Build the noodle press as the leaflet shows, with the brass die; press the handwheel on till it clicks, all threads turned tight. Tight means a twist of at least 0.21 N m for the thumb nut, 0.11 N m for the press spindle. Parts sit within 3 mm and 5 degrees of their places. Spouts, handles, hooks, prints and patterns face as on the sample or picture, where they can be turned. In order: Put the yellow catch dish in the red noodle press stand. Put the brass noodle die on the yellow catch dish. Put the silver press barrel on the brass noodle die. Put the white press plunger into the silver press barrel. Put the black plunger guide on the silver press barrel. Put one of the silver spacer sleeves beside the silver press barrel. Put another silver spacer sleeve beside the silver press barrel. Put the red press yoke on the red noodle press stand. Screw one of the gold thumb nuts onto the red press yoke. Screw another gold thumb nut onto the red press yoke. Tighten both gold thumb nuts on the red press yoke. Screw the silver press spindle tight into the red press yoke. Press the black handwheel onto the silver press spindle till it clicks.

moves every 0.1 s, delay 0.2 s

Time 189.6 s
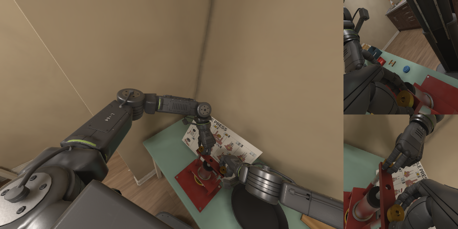C544 R556629298499600500501500600025t511518605i520557605m505556605r492536547l482535543e620575234 L537629321499600499467501595025t512483605i520445605m505445605r492464547l482465543e462567332

R499499498500452500500t500499500i500501500 L498498500501452500500i500498500
R499498499501448500500e506469499 L498498499500448500500i500499500
R499498500501447501500 L499498499500446499500
R500497501501447501500i500499499 L499499499500446499500
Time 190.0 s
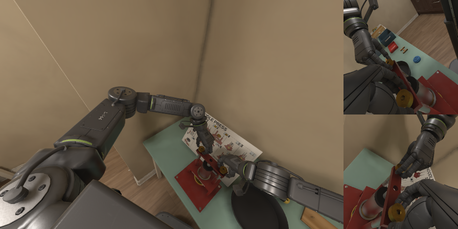C544 R556629297500600499465501594030t512517605i520560606m505559605r492536547l482535543e622570230 L536629322499600501436499577029t512483605i520442605m505441605r492464547l482465543e453565333

R501497502501447501500m500498499 L499499498499447499500m500501500
R500497501502448501500 L499498496499448498500i500501500
R499497500501447502500i500499500 L499498496499448498500
R497497499501446502500m500498499 L500498498500446498500i499502499
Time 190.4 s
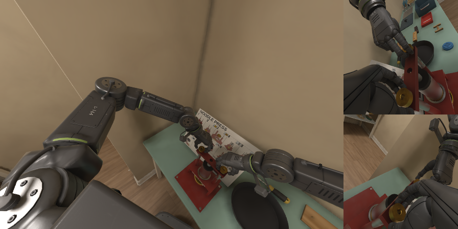C544 R556629297501600499418501558030t511517605i520560605m505560605r492536547l482535543e623561234 L536629323497600501404497526031t512484605i521440606m505441605r492464547l482465543e447556333

R497498499500445502500 L501497500501444498500i499502499
R497498499501446501500i499497500m500498500e482508537 L501497502502445498500m500503499
R498498498501452501500 L500497501502451498500m500504499
R499498499501462501500i500497500 L500497501501461499500m500504499
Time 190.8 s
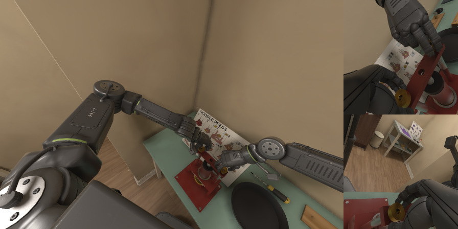C544 R556628298500600500400500502030t511517605i520561605m505559605r492536547l482535543e620563242 L536629321498600499405497469031t512484605i520441605m505439606r492464547l482465543e445561332

R499499499500475500500 L499498500501474499500i500502500
hold
Rm501498499
hold
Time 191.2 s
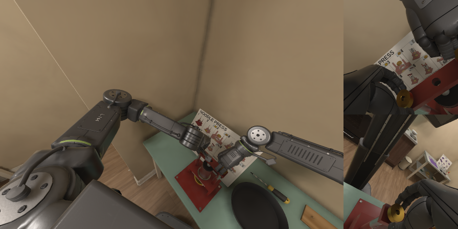C544 R556628298499600500410499457029t511517605i520559605m505558605r492536547l482535543e615565251 L536629322500600499429499430029t512484605i520442605m505442605r492464547l482465543e450568332

R500499498 Lm499502499
hold
Rt501507500m500500501r500498509l501498508 Lt500493499i499500500m500499500r500503508l500502508
R500500499500501500500i500499500 L500500499500501501500i500499500
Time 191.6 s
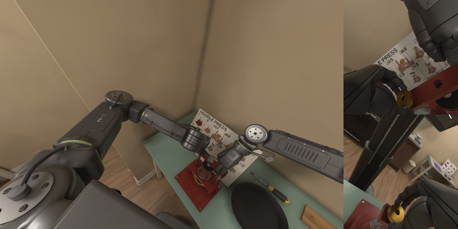C544 R556628297499600500412499453029t511517605i520559605m505558605r492536547l482535543e614565252 L536629322500600500433500426029t512484605i520442605m505442605r492464547l482465543e451569332

R500500499500502500500t501507500 L500500499500502500500t500493500m501499501
R499500498500503500500t501504499i499497500m500497499l500500501 L500500499500503500500t500498500i500501500
R499500498500509500500t501510498i499494499m500494498r500500499l500500499 L500499499500509500500t501492498i499504499m500504499r500499500l501500499
R499500498500518500500t502516495i499491498m500491497r500500497l500500498e507499488 L500500499500519500500t502486496i499507499m500507498r500500498l501500498
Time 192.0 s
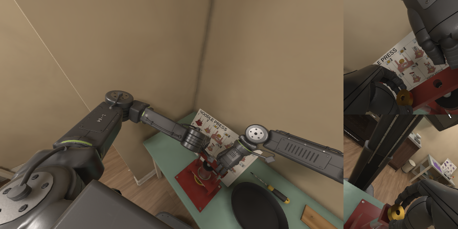C544 R556628298499600500411499454025t512521605i520559606m505559606r492534555l482533550e615565252 L536629322500600500432499427026t512479605i520441605m505441605r492467555l482467550e451569332

R500500499500531500500t503518495 L500500499500531500500t502484495i499508498m500508497e484484502
R500500499500543500500t503519495i499491498m499491497r500500498l501500498 L499500499500543500500t501483495i499508498m500508497r500500498l501500498
R500500498500552500500r500500498l501500498e516492467 L499500499499552500500r500500498l501500498
R500500498500557500500r500500498 L499499498499557500500r500500498
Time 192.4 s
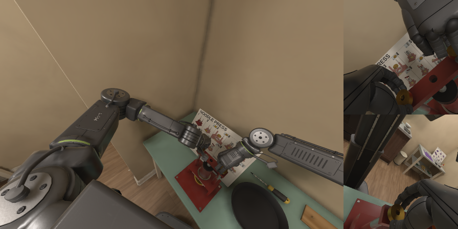C544 R556628297500600500403500476023t511522605i520557605m506557605r492534553l482533548e617564248 L537629322499600500417499445023t513478604i520443605m505442605r492467553l482467548e448567332

R500500499500557501500t504518495r500500498l500500498 L499499499499557499500r500500498l500500498
R500500499500555501500 L500499500500553498500
R500499498501552501500t503517495i498490497r500500498l500500498 L501499501500550498500t502486496m500510497r500500498l500500498
R499500497501553501500 L501499501500552498500
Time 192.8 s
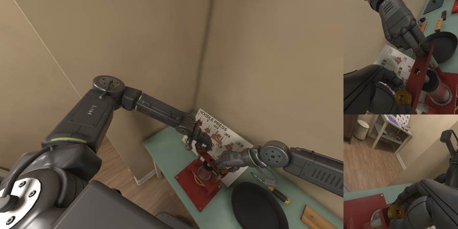C544 R556629297501600499407501537022t512523605i520558606m505557605r492534551l483533546e622561238 L536629322497600499400497505023t512477604i519442605m505441605r492467551l483467546e446556333

R498500498501555501500 L501498499499556498500
R499500499501558501500r499501498l500501499 L500498498498559498500r500499498l500499499e525531498
R499499500501559501500 L500499498498559499500
R500499500502552501500 L500499497498552499500
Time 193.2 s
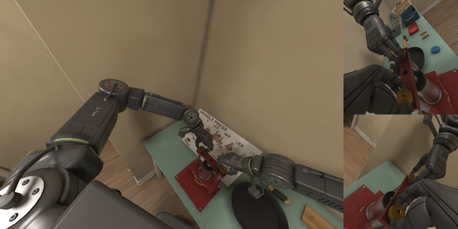C544 R556629297500600498443502582023t510523605i520558605m505558605r492534549l482533544e623563231 L537629323498600501419498559023t515477604i520442605m505442605r492467549l482467545e449559333

R500499500502542500500e491521516 L500498497498541499500t498485495r500499499l500499499
R500499500502527500500r500501499l500501499 L499498497499527500500e525504498
hold
hold
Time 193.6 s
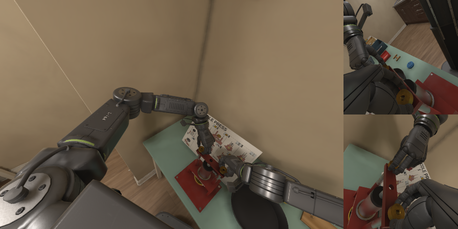C544 R556629297499600499495500600023t512522605i520558605m505557605r491534548l482534544e621572233 L537629322500600500461500592023t514478604i520443605m505443605r492465547l482466543e459566332

Li500507499m500507498r499499500
hold
hold
R499499500500495499500t501509498i500495499m500496499 L499499498500495500500t499492498i499503499m500504499
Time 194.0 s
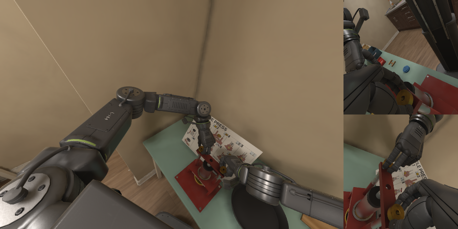C544 R556628297499600500502500600023t512522605i520557605m505557605r491535547l482535543e620573235 L536629322500600499469501595023t513479604i520443605m505443605r492465547l482465543e462565332

R499500500500488499500t500501500i500501500m500500501 L499499498500488500500t501500500i499500500m500500499r501500500
R499500499500474500500t500499500m500501500 L499499498500474501500t500501500i499499500m500499500
R499500499500461500500t500499500i500502500m500502500 L499499499500461501500t501501500i500498500m500498500e473491503
R499500499500452500500t500499500i500502500m500503500e509471490 L498499499500452500500
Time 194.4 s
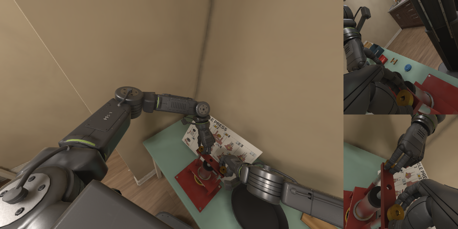C544 R556629297500600500495500600025t512520605i520558605m505557606r491535547l482535543e620572234 L536629322500600499461500592025t513480604i520443605m505442605r492464547l482465543e461565332

R499499499501448500500t500498500m500502500 L498499499500448500500m500499500
R500498499501446501500i500501500 L498499499501446500500
R500498500501447501500 L499499499500446499500
R501497502501449501500 L499499498500448499500m500501500e492469500
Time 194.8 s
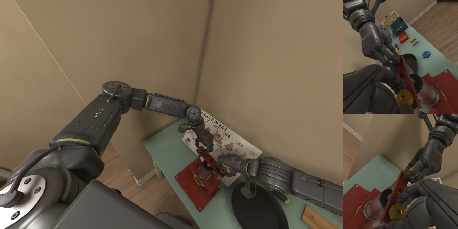C544 R556629297501600499445501584029t512519605i520561605m505560606r491535547l482535543e623565231 L536629322498600500420498561028t514481604i520441605m505440605r492464547l482465543e452561333

R500497502502451501500m500499499 L499498496499451498500
R498497501501450502500i500499500 L500498496499451498500
R497498500501448502500 L500498498500448498500i499501499
R497498499500446502500i499497500 L501498500501445498500
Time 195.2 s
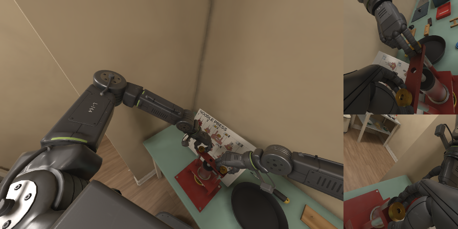C544 R556629297501600500409501541031t512518605i520562606m505561605r491535547l482535543e622558236 L536630322497600500400497508028t514481604i520440605m505440605r492464547l482465543e448552333

R497498498500445501500 L501497502501444498500m500503499e509531499
R498498499501451501500i500497499 L500497502502450498500i500501500m500504499
R498499499501460501500m500499500e484504529 L500498501501459499500m500504498
R499499499500473500500 L499499500501472499500
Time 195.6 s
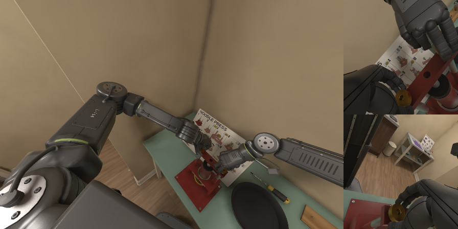C544 R556629297500600500402500482030t512518605i519560606m505561605r491535547l482535543e618562245 L536629322498600499413498451028t514481604i520441605m505440605r492464547l482465543e447561333

R499499499500485500500 L499499499501484500500
hold
hold
Ri499500500 Lm499502500
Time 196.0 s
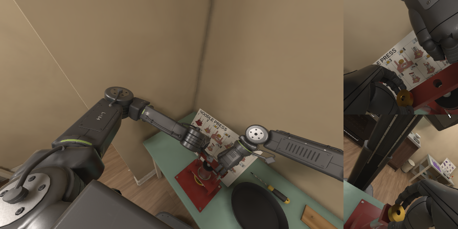C544 R556629297499600500411499454029t512518605i520559605m505560605r491535547l482535543e614563252 L536629322500600499432499427027t514481604i520441605m505441604r492464547l482465543e451566332

hold
Rt500506499i500501500m501497500r500499509l501498507 Lt499497500i500503500m500499501r499502508l500502507
Rt500507499m501496500 L499499499500501500500t499496500i500504500m501498500
R499500499500502499500i501501500m500496500r500499507 L499500499500502500500t499496500i500499500m501498500
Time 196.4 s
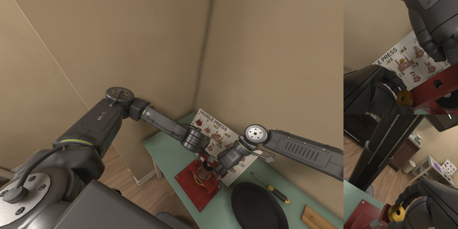C544 R556629297499600500412499453029t512518605i519559605m505560605r492535547l482535543e614563252 L536629322499600500433499426027t514481604i520441605m504441605r492465548l482466543e452566332

R499500499500503500500t501504499i500499500m500498499r500500502 L499500499500503500500i499501500m500502500
R499500498500507500500t501510497i500496499m500496498r500500498l500500499 L499500499500507500500t500491498i499505499m500506499r500499498l501499499
R499500499500517500500t502517495i499493499m500493497l500500498 L500499499500517500500t501485496i499509498m500508498r500500497l501500498
R499500499500528500500m500492497r500500497 L499500499500528500500l501500498
